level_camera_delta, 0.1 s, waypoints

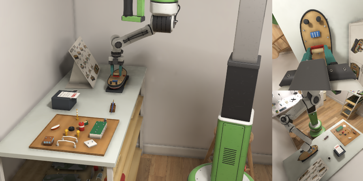R -119 751 2070, 0 100 0, -99 0 14, 43. Base. Camera 1692, 1 39 92, 100 -2 0

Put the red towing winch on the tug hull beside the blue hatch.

R499508499500500500497 B500500500
